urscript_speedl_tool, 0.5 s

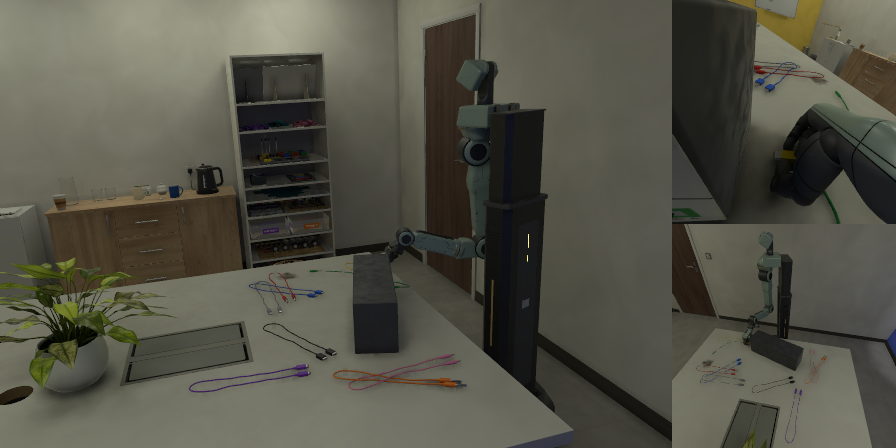R 105 825 2004, -14 93 -33, -92 0 38, 8, tips 22 37 129, 24 75 130, 8 52 90, -13 48 80. Base. Camera 1574, -1 26 97, 100 5 0

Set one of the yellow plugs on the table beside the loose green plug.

speedl(in_tool([-0.001, 0.000, 0.002, 0.00, 0.00, 0.00]), a=5)
rq_move(249)
set_thumb([0.000, 0.001, -0.002])
set_index([0.001, -0.007, -0.001])
set_middle([0.000, 0.000, 0.000])
set_ring([0.000, 0.000, 0.000])
set_base([0.000, 0.000, 0.000])
